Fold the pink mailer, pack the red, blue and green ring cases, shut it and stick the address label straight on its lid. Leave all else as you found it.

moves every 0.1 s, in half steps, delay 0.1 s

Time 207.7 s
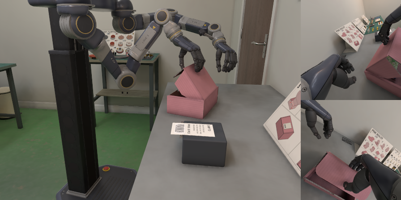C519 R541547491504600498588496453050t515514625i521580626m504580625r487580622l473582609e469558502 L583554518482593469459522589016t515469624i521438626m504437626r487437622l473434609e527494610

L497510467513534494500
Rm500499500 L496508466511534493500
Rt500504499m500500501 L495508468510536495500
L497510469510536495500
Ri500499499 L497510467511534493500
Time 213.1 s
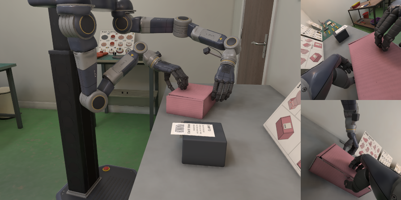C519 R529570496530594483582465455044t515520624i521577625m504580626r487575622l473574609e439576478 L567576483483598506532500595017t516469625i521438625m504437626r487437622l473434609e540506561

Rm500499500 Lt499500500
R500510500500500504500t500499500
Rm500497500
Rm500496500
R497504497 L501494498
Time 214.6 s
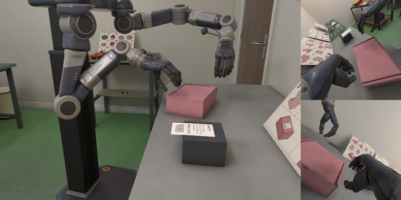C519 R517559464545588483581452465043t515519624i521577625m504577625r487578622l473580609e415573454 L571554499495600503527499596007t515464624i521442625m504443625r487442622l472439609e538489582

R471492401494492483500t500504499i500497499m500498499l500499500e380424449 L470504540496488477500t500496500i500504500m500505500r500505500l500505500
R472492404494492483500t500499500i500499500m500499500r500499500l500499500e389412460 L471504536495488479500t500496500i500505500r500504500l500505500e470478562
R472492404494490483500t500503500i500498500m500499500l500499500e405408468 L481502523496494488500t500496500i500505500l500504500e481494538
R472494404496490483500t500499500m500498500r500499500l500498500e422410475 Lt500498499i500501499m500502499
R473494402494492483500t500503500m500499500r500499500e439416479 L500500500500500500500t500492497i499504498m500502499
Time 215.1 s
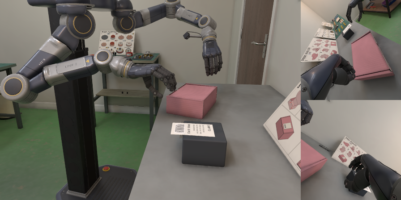C519 R510556437560579483575438476040t515521624i521575625m504576625r488576622l473578609e385551439 L565555508514599498517500599000t515459624i521447626m504449625r487449622l472446609e530482600

R473492400494492483500t500499500i500499500m500498500r500498500e456428486 Lm500502499
R472492404494490483500t500503500i500499500m500499500 Lt500496500i500503500m500501500
R471494406494490481500t500500501i500498500m500497500r500498500l500498500 Lt501497500
R477512412494492476500t500504500i500498500m500499500 Li500503499
R487534422493494474500t500501500i500498500m500497500r500498500l500497500
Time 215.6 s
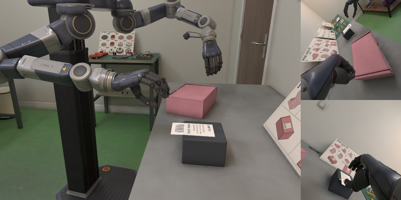C519 R503554410573567486566426486035t515523624i521573625m504573625r488573622l473576609e373532434 L565555508514599498517500599000t515458624i521447626m504450625r487449622l472447609e530482600

R499564451492496471500t500504499m500499500r500498500 Lt500497499
R511582483494498470500t500509498i500496499m500497499
R509556499496500482500t500501500i500499500m499500500 Lt500496498
R503518503t500496501m500500501
R499500504500500500500m500500501
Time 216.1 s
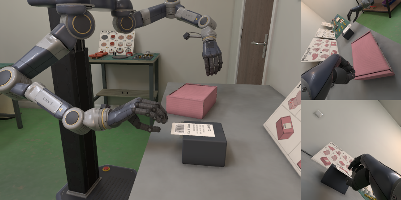C519 R504568398587547485546412492025t515529623i521569625m504570625r488571622l473573609e382549441 L565555508514599498517500599000t515458624i521447626m504450625r487449622l472447609e530482600

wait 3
R499500502
L499500502
hold
hold
R513504500t500501500i500501500m500499500r500498500l500498500
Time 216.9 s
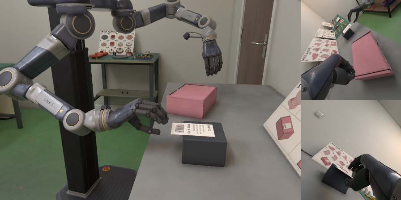C519 R504569398587547485546412492031t515524624i521570625m504570626r488571622l473573609e382549441 L565555508514599498517500599000t515458624i521448626m504450625r487449622l472447609e530482600

R527510497t500506499i500498500m500498499r500496500l500496500
R529508496500498500500t500504500m500496500l500497500
R527504495t500505499m500498500r500496500l500496500
R525500497t501513497i500494499m500496499
R522498498t499500500i500500501m500499500 L497498503
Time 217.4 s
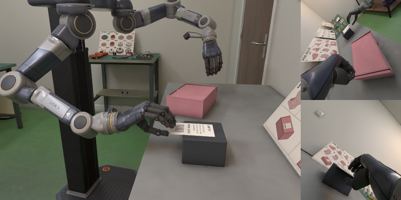C519 R510571397587547486547412493024t515528624i521568625m504567625r488567622l473569609e387552438 L565555508514599498517500599000t515458624i521448626m504450625r487449622l472447609e530482600

R513500499t501508498i500495499m500497499
Rt499495502i500499501m500499501
Rt500503500i500496499m500499500
Rt499497502i500499501m500498501r500497500l500497500
Rt500502500i500498500m500499500
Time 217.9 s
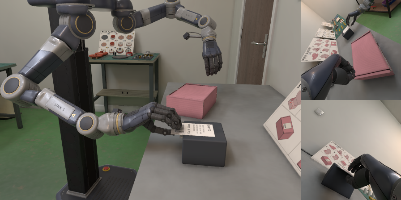C519 R514571397587547486547412493015t515534623i521564625m504564625r488565622l473567609e390554436 L565555508514599498517500599000t515458624i521448626m504450625r487449622l472447609e530482600

Rt501509498i500495499m500497499r500494500l500494500
Rt500504500i500494500m500495500r500495500
Rr500495500l500495500
Rt499499501i500497500m500496500r500494500l500495500
Rt500502501i500495500m500495500r500495500l500495500
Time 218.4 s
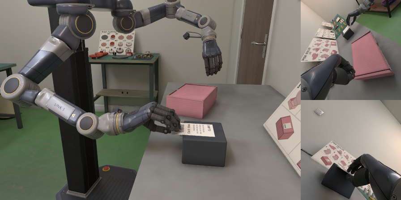C519 R514571397587547486547412493005t515538624i521557626m504559625r488558622l473560609e390554437 L565555508514599498517500599000t515458624i521448626m504450625r487449622l472447609e530482600

Rt500503500i500495500m500495500r500495500l500495500
Rt500504500i500500499m500495500l500496500
Rt500506498i500495498m500498499r500498499l500496500
Rt502517493i499490496m500496497r500496498
R500500500t503527487i499485494m501493495r501495498
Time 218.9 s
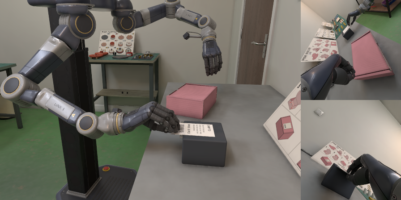C519 R514570397587547486546412493002t515538625i521555625m504555626r487553622l473553609e390554437 L565555508514599498517500599000t515458624i521448626m504450625r487449622l472447609e530482600

Rt504528486i498483493m501491495r501495498
Rt503525488r501494497
hold
hold
Ri503484493r501495498e503508508
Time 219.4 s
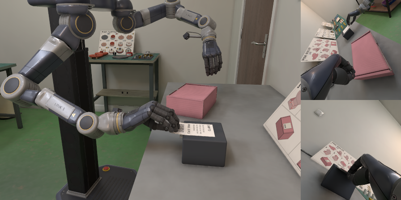C519 R514570397587546486546411493000t514542623i516553625m504554625r487552622l473551609e390554436 L565555509514599498517500599000t515458624i521448626m504450625r487449622l472447609e530482600

Rm500493497e507518520
Re511524528
Re513526533
Re517528534
Re519528535
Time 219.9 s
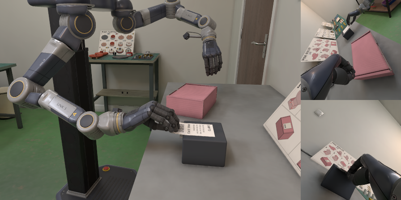C519 R514570397587546486546411493000t514542623i518553625m504554625r487552622l473551609e392558442 L565555509514599498517500599000t515458624i521448626m504450625r487449622l472447609e530482600

Re521526534
R498500499e519520529
R500488500e507508509
R501472498
R501460498
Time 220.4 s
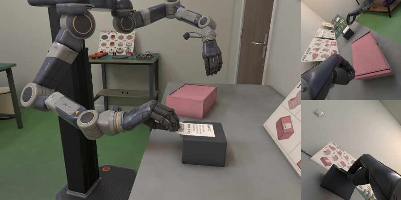C519 R514569397587547486546412493000t514542623i518553625m504553624r487552622l473551609e396564450 L565555509514599498517500599000t515458624i521448626m504450625r487449622l472447609e530482600

R497452501
R492442503
R485432507t503522489i502483492
R476422512500502500500
R476426529
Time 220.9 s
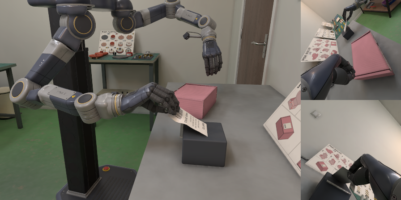C519 R513555397587547486547412493000t514544623i518553625m504553624r488548620l473551609e390558443 L565555508514599498517500599000t515458624i521448626m504450625r487449622l472447609e530482600

R499454566498506499500
R522482594498510499500
R533494604498510499500
R537500606498510499500
R537502606497510501500
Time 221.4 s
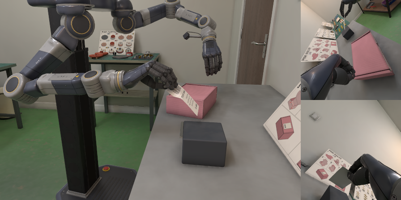C519 R515544415586547480546412490000t514544623i517553625m504553625r488547620l473551609e386556449 L565555508514599498517500599000t515458624i521448626m504450625r487449622l472447609e530482600

R536504603499508502500e538538563
R533504600499508502500t502521490i502482492e538532559
R533502600499508502500e536526535
R534504603500508500500e541524505
R537504606498508499500i500484493
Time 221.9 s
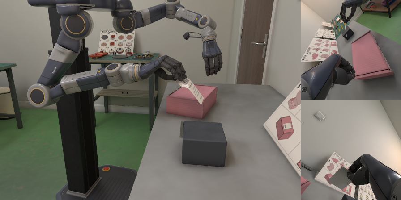C519 R525545442583548470546412487000t515544623i520553625m504554625r488547620l473551609e396567465 L565555509514599498517500599000t515458624i521448626m504450625r487449622l472447609e530482600

R537504606497508501500
R535504605497508501500i497488495m501492496
R535504605497510501500i493496498m501489494
R536502603499510502500i494494497
R536502603499510502500t505521491i497488495m500488494l500499500
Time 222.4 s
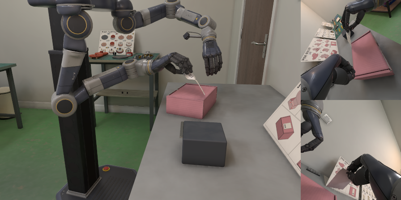C519 R536546471580547462544412484000t512544622i523552625m504556626r488547620l473551609e417575463 L565555509514599498517500599000t515458624i521448626m504450625r487449622l472447609e530482600

R534504596497508501500t506520491i498484493
R519500558500504500500
R504498518
R498500499500500500500
hold
